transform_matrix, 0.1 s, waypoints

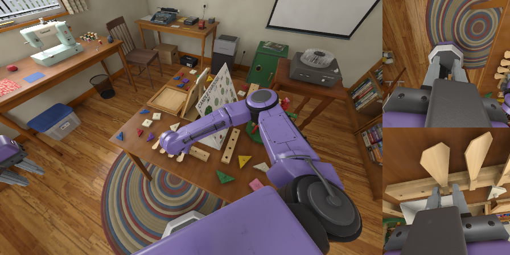R 456 -143 800, 30 -36 -88, 77 64 0, 26. L 400 330 1051, 0 0 -100, 50 -87 0, 27. Base. Camera 107 -29 1428, 57 -24 -79, -39 -92 0
right matrix: -0.565 0.768 0.301 0.456 0.680 0.640 -0.358 -0.143 -0.468 0.003 -0.884 0.800; gripper: 0.026
left matrix: 0.867 0.499 -0.003 0.400 0.499 -0.867 0.000 0.330 -0.003 -0.001 -1.000 1.051; gripper: 0.027
base: 0.000 0.000 0.000

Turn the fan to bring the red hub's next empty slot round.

right matrix: -0.561 0.773 0.297 0.456 0.682 0.635 -0.363 -0.143 -0.470 -0.001 -0.883 0.800; gripper: 0.006
left matrix: 0.867 0.499 -0.007 0.400 0.499 -0.867 -0.007 0.330 -0.009 0.002 -1.000 1.051
base: 0.000 0.000 0.001
